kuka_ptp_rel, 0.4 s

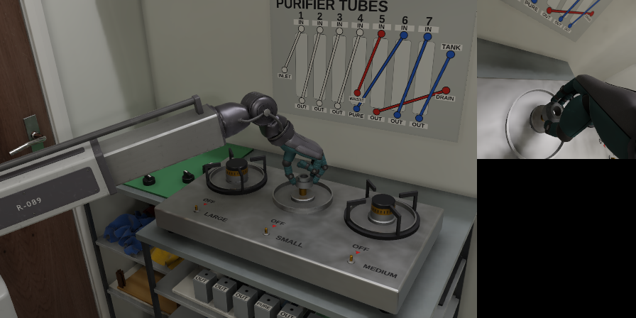R joints 34 99 224 -7 -62 13, 720 -452 134, 0 0 -100, 71 -71 0, 36, tips 15 18 122, 23 69 123, 6 70 123, -8 28 65, -16 31 57. Torso joints 578. Base. Camera -216 -939 706, 73 53 -44, 56 -82 -7

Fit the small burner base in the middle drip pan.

PTP_REL {A1 -0.32, A2 -0.91, A3 -4.7, A4 -0.28, A5 0.86, A6 0.49}
GRIP(20.9)
